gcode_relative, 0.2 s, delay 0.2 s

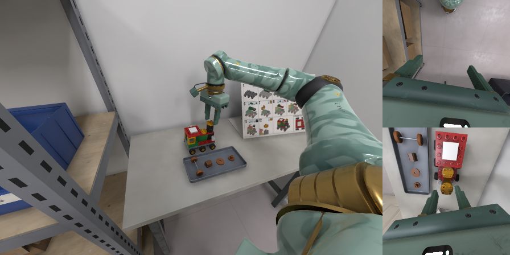R 489 -432 139, 0 0 -100, 100 -9 0, 41. L 225 463 152, 0 -1 -100, -86 50 0, 110. Base. Head -42 36. Camera 204 -59 431, 60 -54 -59, -67 -74 0

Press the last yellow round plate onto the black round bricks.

T1 G91 G1 X-43.2 Y12.9 Z12.3 A0.0 B0.0 C0.0 S75.6
